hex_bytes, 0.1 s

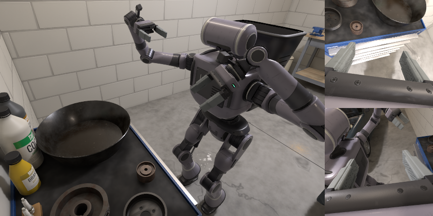R -19 224 951, 67 24 -70, -73 5 -68, 94. L 138 323 549, -73 68 -7, -17 -9 98, 94. Camera 573, 2 56 83, 100 -4 0

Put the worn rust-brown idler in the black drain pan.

8008008008008008000007C978C91189882779D000
